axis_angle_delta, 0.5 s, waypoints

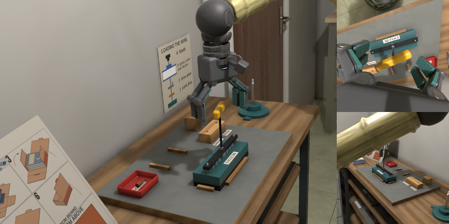R 581 -18 182, 0 0 -100, 55 84 0, 110. Base. Camera 191 883 568, 48 -80 -36, -87 -48 -10

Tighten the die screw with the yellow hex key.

position: 0.0 0.0 0.0; rotation: 0.00 0.00 1.00 42.2
base: 0.0 0.0 0.0
